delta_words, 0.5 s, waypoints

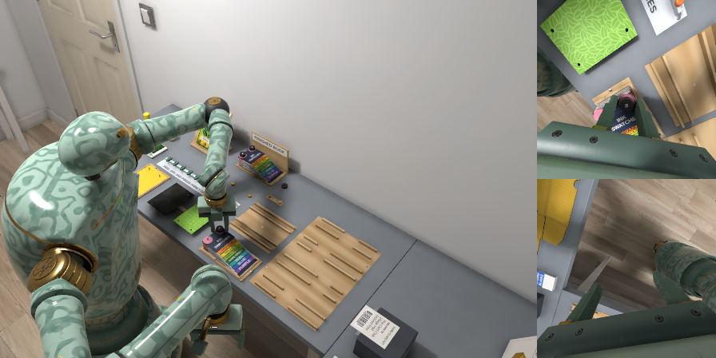R -111 938 491, 0 100 -1, -100 0 2, 88. L -151 1036 922, 1 100 0, 100 -1 7, 32. Base. Camera 1096, 0 67 74, 100 0 0

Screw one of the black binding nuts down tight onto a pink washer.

R right 0 tipaway 0 L right 0 ccw 59 B500500500
